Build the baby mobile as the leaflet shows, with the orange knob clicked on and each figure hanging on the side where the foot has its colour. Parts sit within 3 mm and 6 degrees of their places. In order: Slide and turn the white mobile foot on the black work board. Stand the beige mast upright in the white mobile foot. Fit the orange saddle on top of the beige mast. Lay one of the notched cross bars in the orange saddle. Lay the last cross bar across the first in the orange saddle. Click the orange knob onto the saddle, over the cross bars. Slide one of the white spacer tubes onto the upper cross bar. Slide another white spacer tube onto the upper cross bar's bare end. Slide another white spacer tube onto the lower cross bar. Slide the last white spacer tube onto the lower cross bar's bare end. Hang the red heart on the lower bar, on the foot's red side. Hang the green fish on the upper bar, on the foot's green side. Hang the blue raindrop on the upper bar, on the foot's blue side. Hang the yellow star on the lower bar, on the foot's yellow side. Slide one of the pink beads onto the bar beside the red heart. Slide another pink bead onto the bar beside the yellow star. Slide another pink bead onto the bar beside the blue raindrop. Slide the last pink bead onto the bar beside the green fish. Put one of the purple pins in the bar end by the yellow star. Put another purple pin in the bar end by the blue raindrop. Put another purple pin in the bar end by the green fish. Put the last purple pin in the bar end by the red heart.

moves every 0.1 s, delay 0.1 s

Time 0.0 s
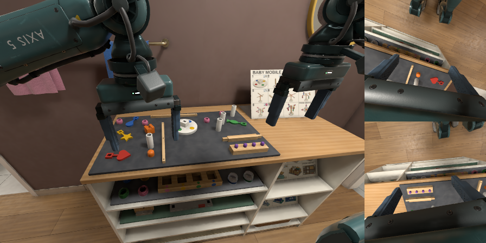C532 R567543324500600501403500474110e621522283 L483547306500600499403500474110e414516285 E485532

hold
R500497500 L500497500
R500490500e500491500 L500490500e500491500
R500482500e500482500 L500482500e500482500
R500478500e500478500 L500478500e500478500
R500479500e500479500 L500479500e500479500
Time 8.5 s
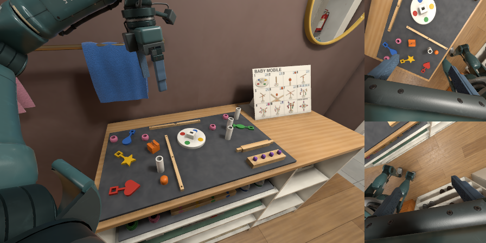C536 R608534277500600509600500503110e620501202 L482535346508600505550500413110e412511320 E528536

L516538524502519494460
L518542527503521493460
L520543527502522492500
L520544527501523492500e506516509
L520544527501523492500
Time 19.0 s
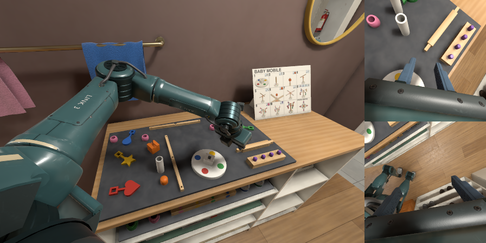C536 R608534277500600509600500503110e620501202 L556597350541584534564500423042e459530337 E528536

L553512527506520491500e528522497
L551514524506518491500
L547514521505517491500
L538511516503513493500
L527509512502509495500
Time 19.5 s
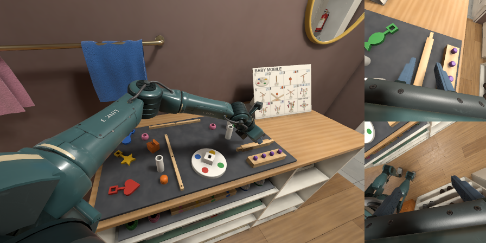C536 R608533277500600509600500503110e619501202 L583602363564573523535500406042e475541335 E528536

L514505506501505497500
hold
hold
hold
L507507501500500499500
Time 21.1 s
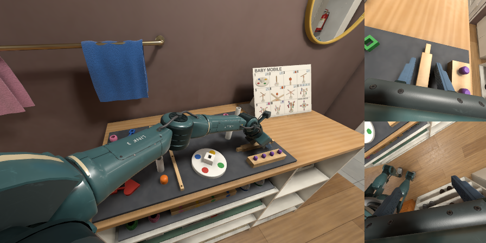C536 R608533277500600509600500503110e619501202 L599614367568571519529499404042e496558323 E528536

L500500500500500500463
hold
hold
hold
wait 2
L499490500500501500500
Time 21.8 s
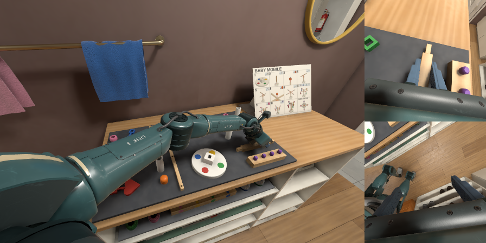C536 R608533277500600509600500503110e619501202 L599614367568570519528499404021e496558323 E528536

L498480498499502501500
L494476495499506503500
L490478490499511506500
L482478486498517511500
L476476482498523515500
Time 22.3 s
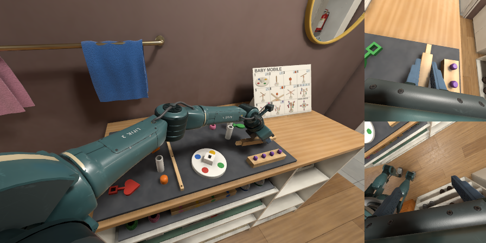C536 R608533277500600509600500503110e619501202 L596605365566574513520499402021e492553327 E528536

L472475481500527517500
L470475480501529518500
L469478481503529518500
L469480482505529518500
L469483485507529518500
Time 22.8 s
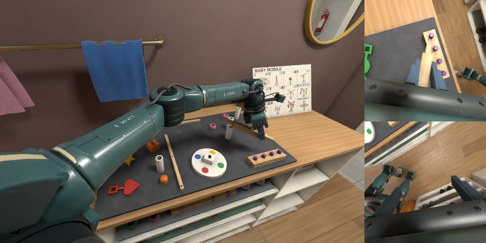C536 R608533277500600509600500503110e619501202 L583593356544589489476500403021e492542328 E528536

L468486487509529517500
L468488489511529516500
L469491491513529515500
L470493492515529513500
L471495494516528511500
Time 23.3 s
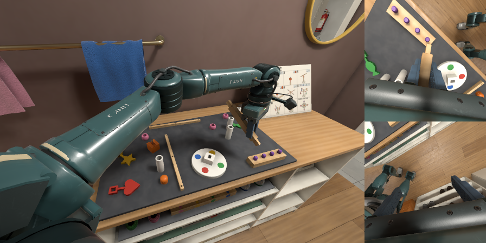C536 R608533277500600509600500503110e619501202 L564585348505600494425500434021e489532328 E528536

L471497494517528510500
L471500495518528508500
L472503495519528506500e472482507
L473505495519527504500
L473507495519527501500
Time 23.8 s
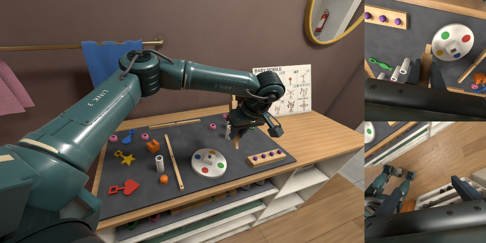C536 R608533277500600509600500503110e619501202 L548585345495595530402500483021e476523332 E528536

L473509495520527499500
L473511494520526498500
L474512492518524496500
L479510493514519496500
L485508495510513496500
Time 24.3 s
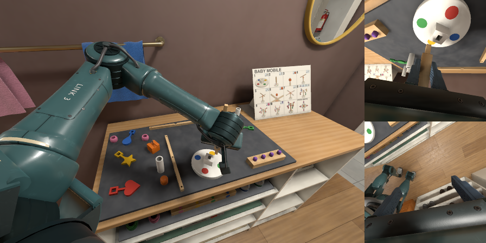C536 R608534277500600509600500503110e620501202 L533591342520577560405500532021e457520335 E528536

L493505497505507498500
hold
hold
L500500500
L499501500
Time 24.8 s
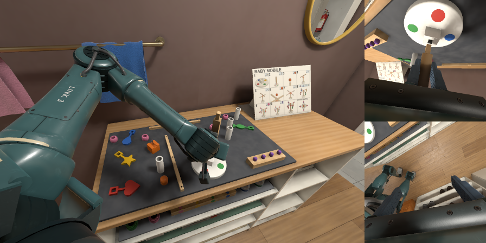C536 R608534277500600509600500503110e620501202 L529593341531571564410500544021e451522336 E528536

L498506500500500499500
L498511501501500498500
L499511501
L500508501
L500505500
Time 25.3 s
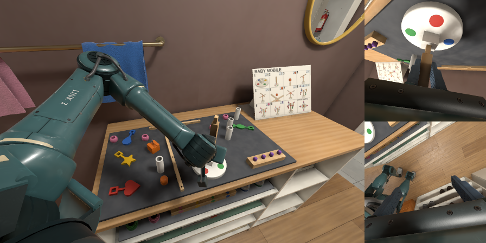C536 R608534277500600509600500503110e620501202 L528597341532569564410501544021e451525337 E528536

hold
hold
L500509500
L500516500
L500512499
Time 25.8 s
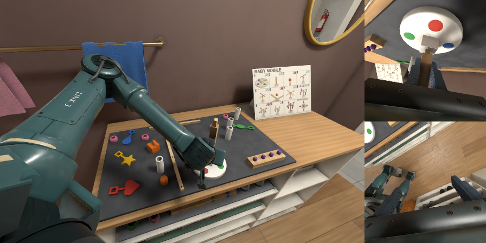C536 R608534277500600509600500503110e620501202 L528601341532569564410501544021e451527337 E528536

hold
L499502499
hold
L499502499499500500517
hold
hold
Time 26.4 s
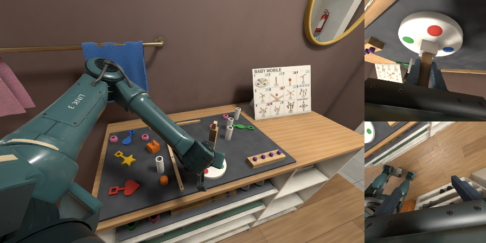C536 R608534277500600509600500503110e620501202 L528603341532569564410501544026e452529337 E528536

hold
hold
hold
L500498499
L497492493
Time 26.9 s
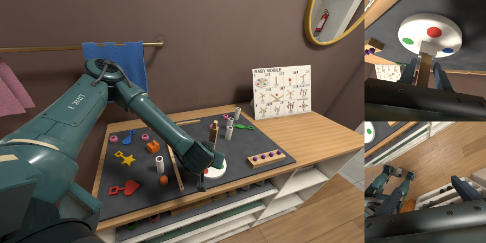C536 R608534277500600509600500503110e620501202 L528603341532570564410501544038e452529337 E528536

L493484486
L491479481e499484496
L490479480500498501500e502483496
L491482484499493501500
L491486488497488501500
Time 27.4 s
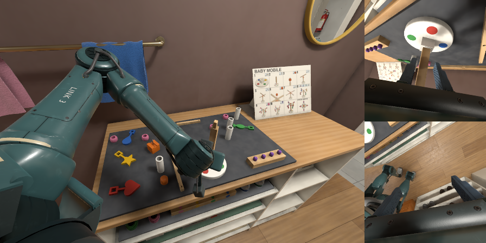C536 R608533277500600509600500503110e620501202 L523593333530570565409501542038e451523336 E528536

L490488490495481501500
L489488491494475501500
L486488492493471501500
L483489493492469501524e511494498
L482489494491469500500e505485495
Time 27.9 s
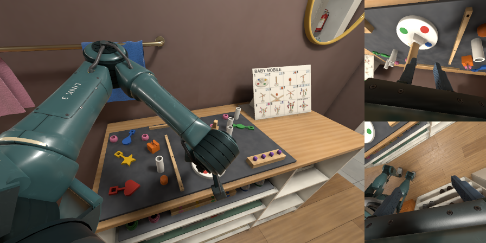C536 R608533277500600509600500503110e619501202 L517586327500577563400501499038e459520335 E528536

L481490495491469498500e498485495
L479492498491469497500e488488497
L478493501491469496500e482488497
L478494503491470495500e476494498
L478496505492470494500e471501500
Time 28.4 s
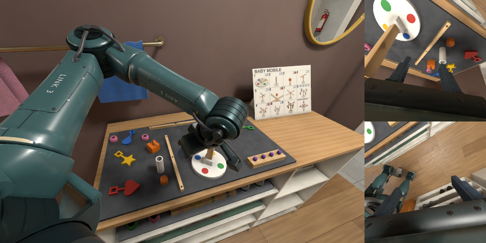C536 R608534277500600509600500503110e620501202 L506581326473587541418501443062e455513333 E528536

L476499508493469492500
L476501511494469492500
L476503513495470492500
L476505516496470491500
L475508519497470490500
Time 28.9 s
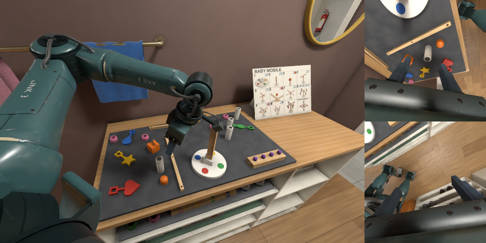C536 R608534277500600509600500503110e620501202 L493581332472595512464501407062e436517332 E528536

L475511521498469491500
L476513524499470491500
L477515526501470491500
L476519528502469492500
L477522529503469492500
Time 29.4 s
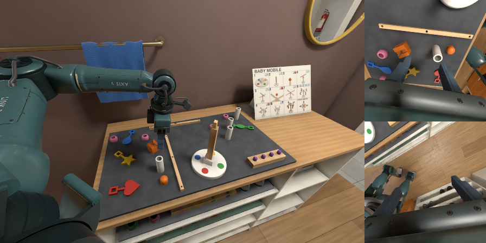C536 R608534277500600509600500503110e620501202 L480588345488599497523500403062e415526327 E528536

L479523529504470493500
L480523528504472495500
L484519523503478496500
L489515517502484497500
L495508508501492499500
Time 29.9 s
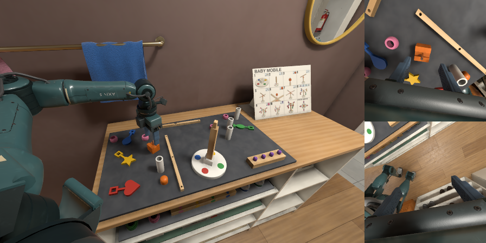C536 R608534277500600509600500503110e620501202 L469600359500600499568500426062e405534322 E528536

hold
hold
hold
hold
L501510501
L502520501
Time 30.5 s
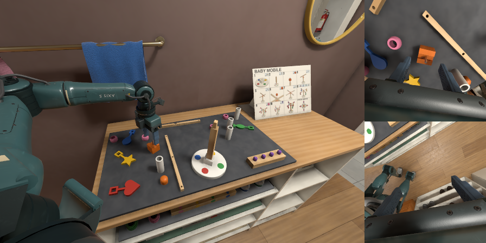C536 R608534277500600509600500503110e620501202 L469601360500600500571500429062e405535322 E528536

L502523501
L501521500500500499500
L500520500e504503503
L500517500e504502503
L500510500e503500502
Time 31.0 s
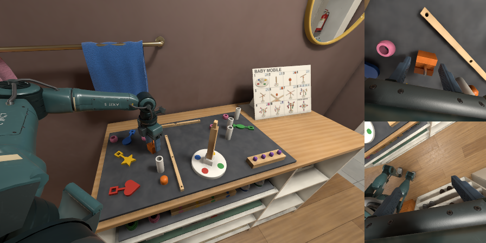C536 R608534277500600509600500503110e620501202 L469613361501600500571499429062e407537323 E528536

Le500500500
hold
hold
L500500500500500500460
L500500500500500500460
